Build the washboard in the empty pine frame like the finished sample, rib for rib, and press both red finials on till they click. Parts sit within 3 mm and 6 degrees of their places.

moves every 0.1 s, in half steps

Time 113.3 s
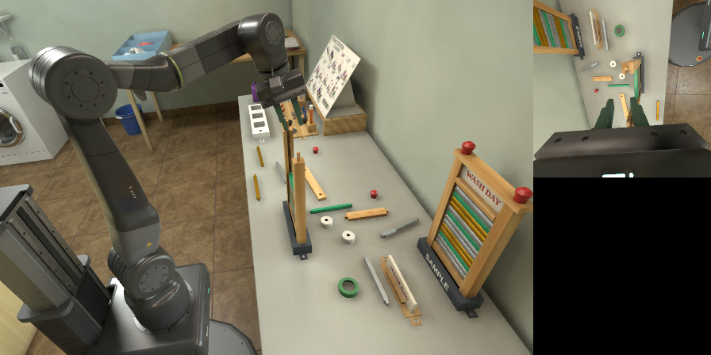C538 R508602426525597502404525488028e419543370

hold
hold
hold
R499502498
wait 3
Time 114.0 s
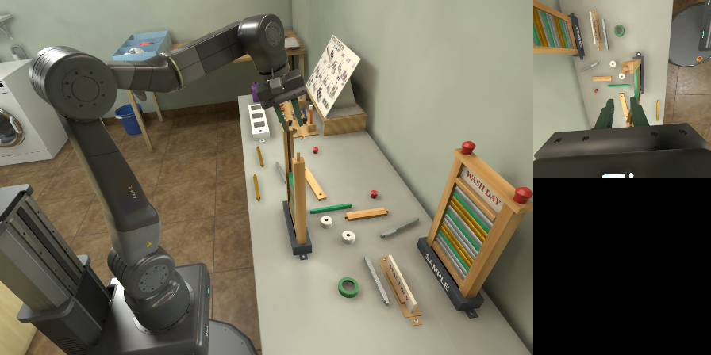C538 R507603426525597502404525488028e419543370

R500494500
R500482500e500484500
R499468498e500466500
R500454497e499456498
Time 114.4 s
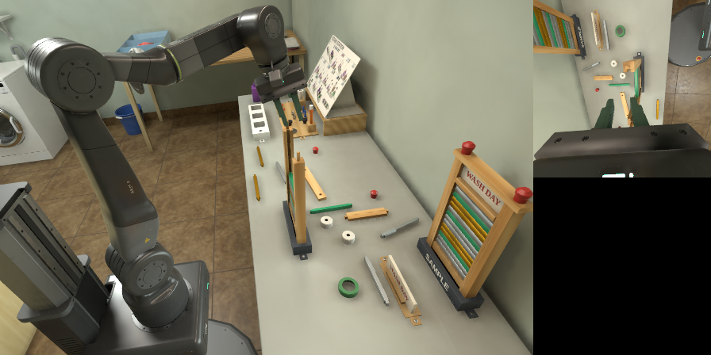C538 R508598426525597502404525488028e419540370

R500446497e499456498
R499448498e500456500
R499454498e499456498
R499456498e500458500
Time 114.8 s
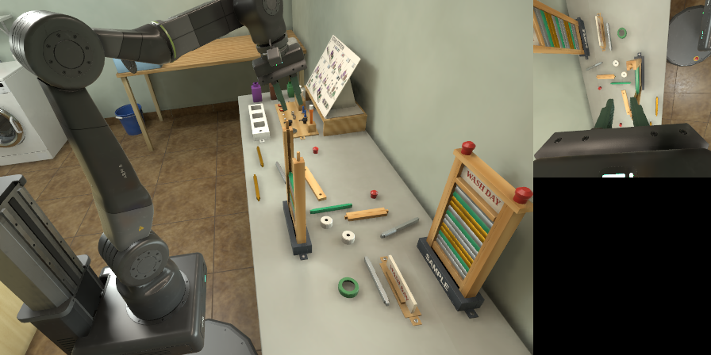C538 R508587426525597502404525488028e419531370

R499460498e500458500
R499464498e500458500
R499472498e500460500
hold
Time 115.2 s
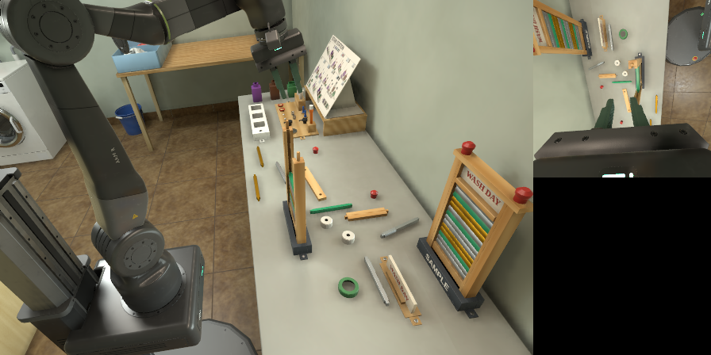C538 R507580426525597502404525488028e419522370

hold
R502500499
hold
hold
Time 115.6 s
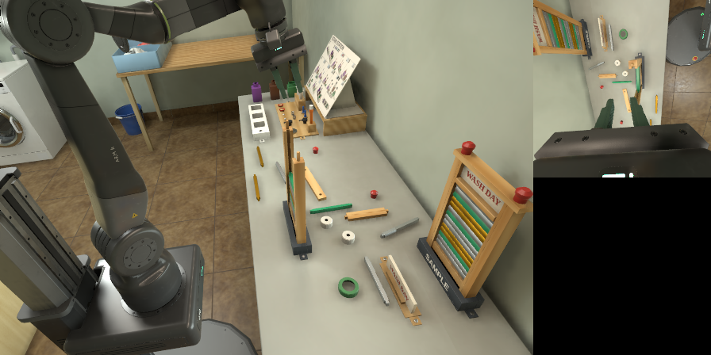C538 R508580426525597502404525488028e419521370

R508506482
R518520463
R529542445
R538564434
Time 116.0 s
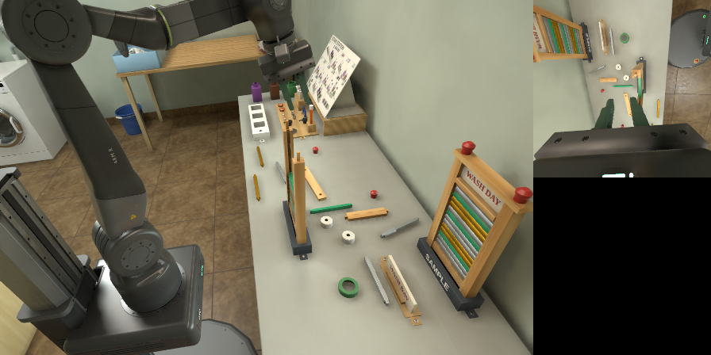C538 R512587418525597502404525488028e419521369

R543578428
R546586425
R547590429
R547594435
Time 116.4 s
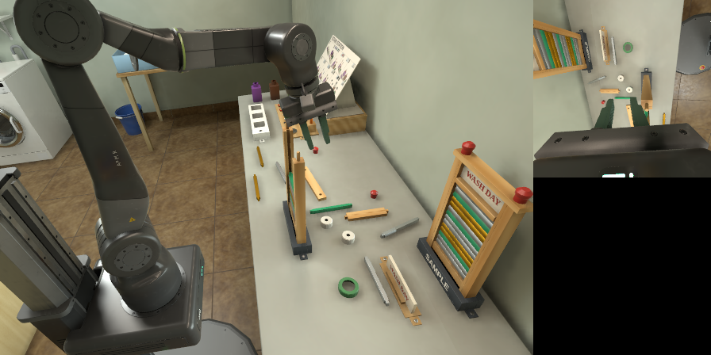C538 R522606403524597503404524488028e424522370

R546596438500498497500
R546598441
R547600445
R547602448
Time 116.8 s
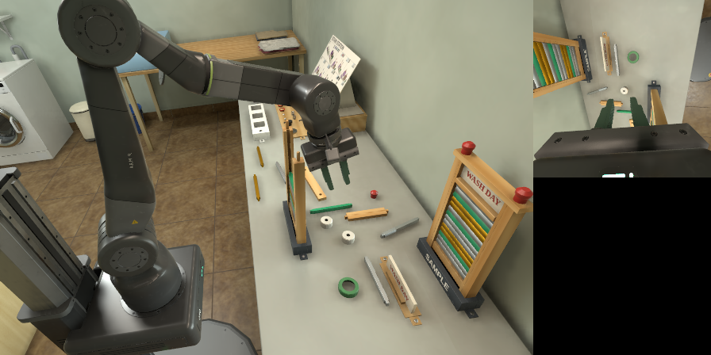C538 R533627390525597503404525487028e437524373

R547602451
R546602452
R546602452
R546602452502500499500
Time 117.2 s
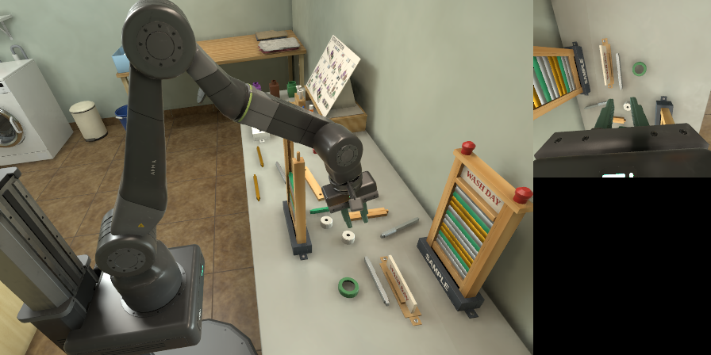C538 R543650380525597503404525487028e456531375

R545604455
R542604460
R535598467
R529586475
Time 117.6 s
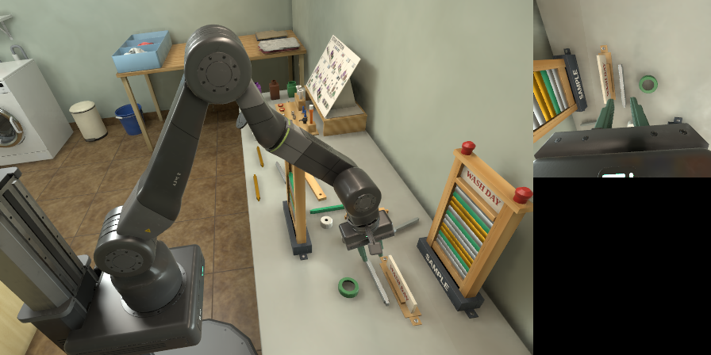C538 R552672372525597504404525488028e475543375

R518566484
R509544492
R502520499
R500504500
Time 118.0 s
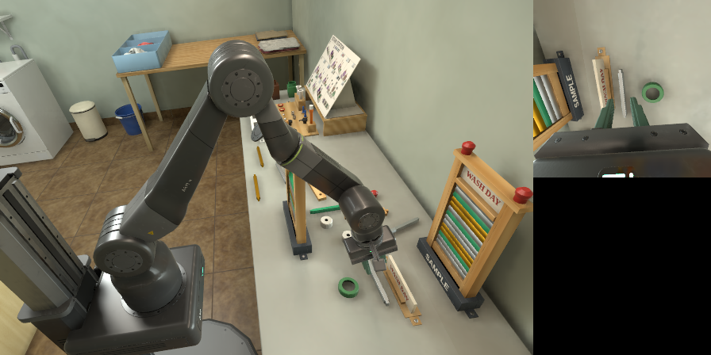C538 R554680371525597504404526488028e483549375

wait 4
R496498501
hold
hold
hold
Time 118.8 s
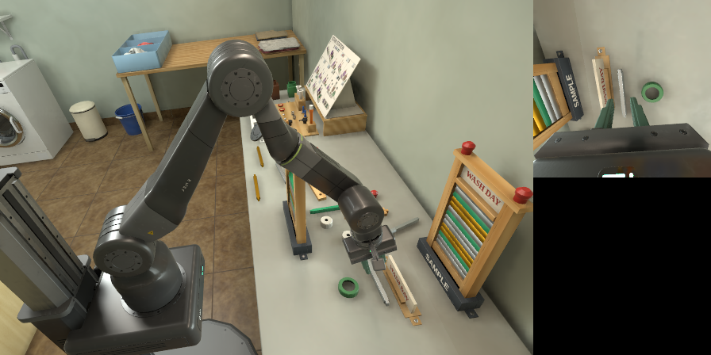C538 R554680371525597504404526488028e483549375

R504520502
R511546504
R517572504500498500500
R520582504
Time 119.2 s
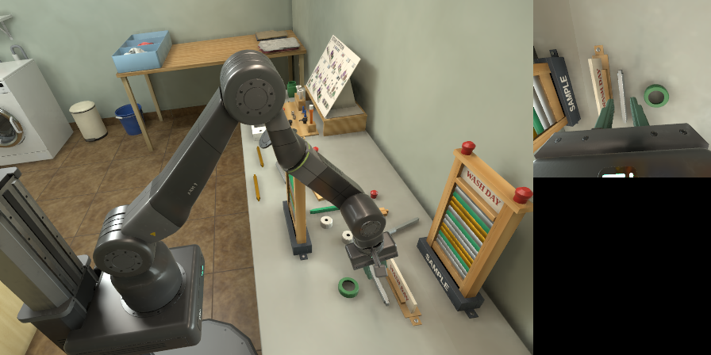C538 R556689371525597504404525487028e489555376

R518576503
R514562501
R511544501
R506530500
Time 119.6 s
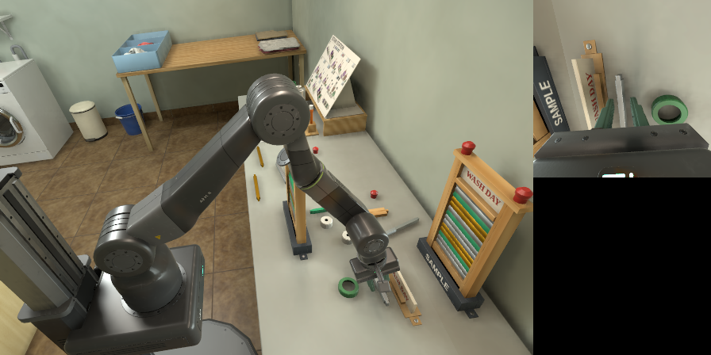C538 R560703372525597504404525487028e498566378

R503514500
hold
hold
R497498500499500498472
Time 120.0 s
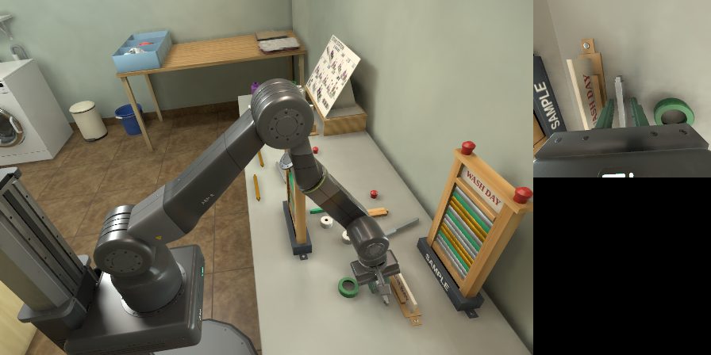C538 R560705372525597504404526487028e499568378

hold
hold
hold
hold
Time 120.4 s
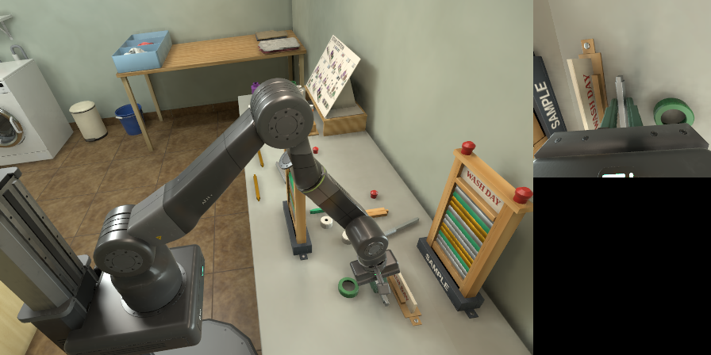C538 R560705372526597503404526487014e499568378

hold
hold
hold
R498472501
R495442504
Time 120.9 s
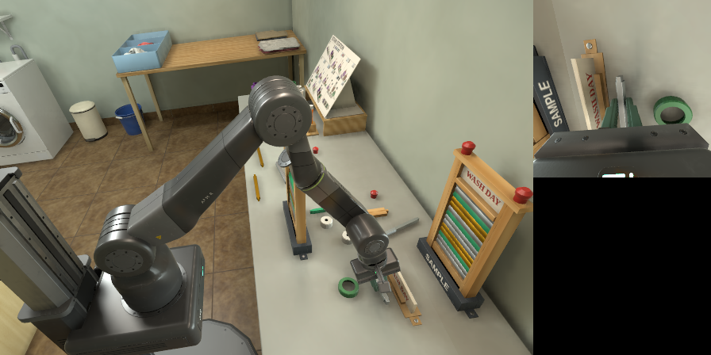C538 R560701372526596503404526487014e498567378

R485410513
R474392522
R464382532
R459380539
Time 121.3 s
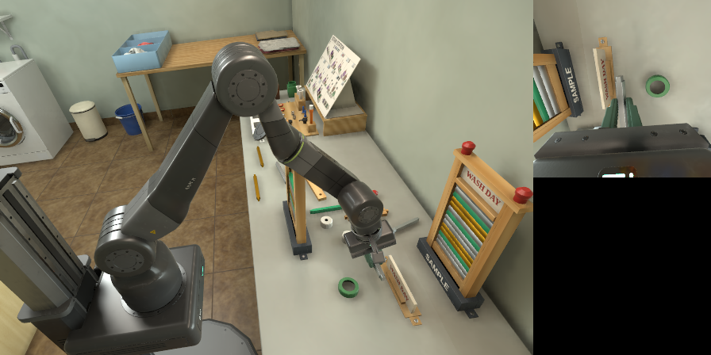C538 R554679378526596503405527487014e485551379

R456380544501500502500
R452382545
R452384545
R452382545501500502500
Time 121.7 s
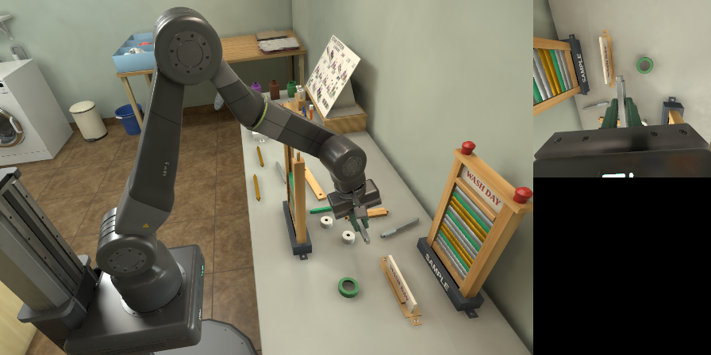C538 R545653387526597504404526487014e464536379

R450382546
R450384546504502502500
R452384548
R452384548
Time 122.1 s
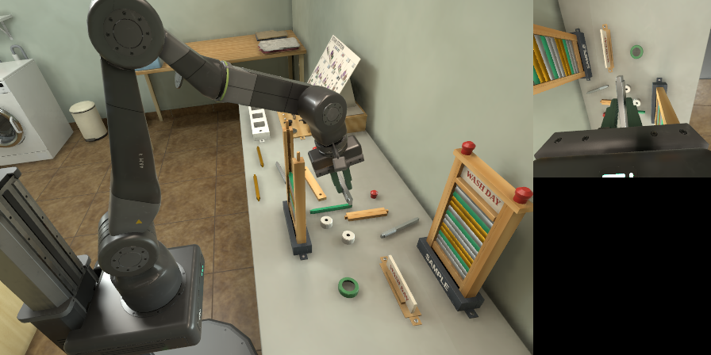C538 R534629397525597505404526488014e444527377

R449386551501500502500
R446390553
R439396561503500503500
R433410569
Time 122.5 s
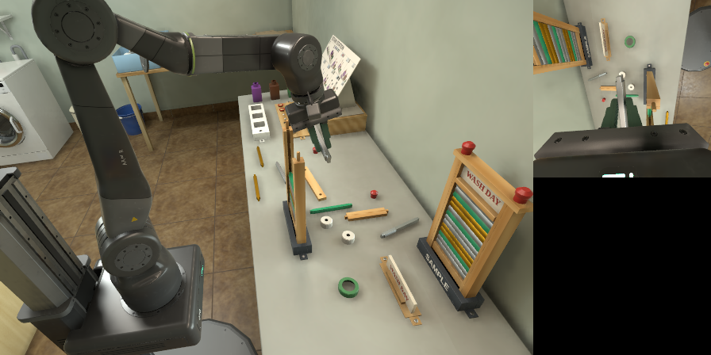C538 R522606410524597506404525489014e428523373

R426440579
R424474583503502500500
R439512564
R463538540501500502500
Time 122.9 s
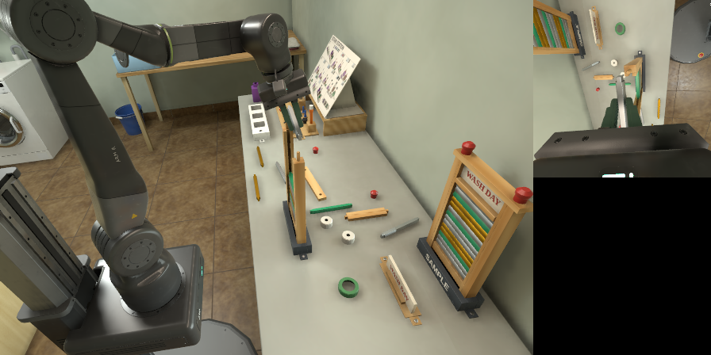C538 R508603424524597506404525490014e420521371

R485540519
R495528507
R499512498
hold
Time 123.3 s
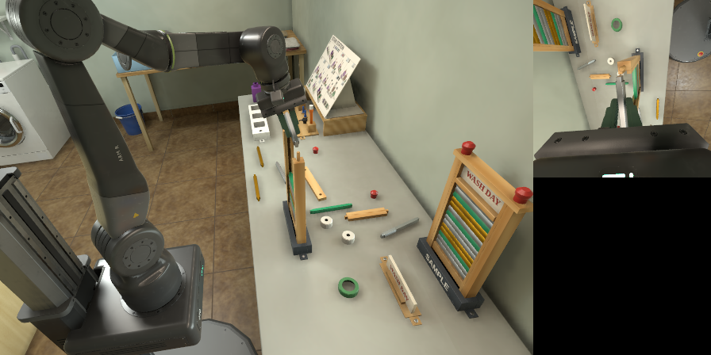C538 R507608426524597507404524490014e421522372

hold
hold
hold
hold
R500500497
hold
R500500497
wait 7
R500516500
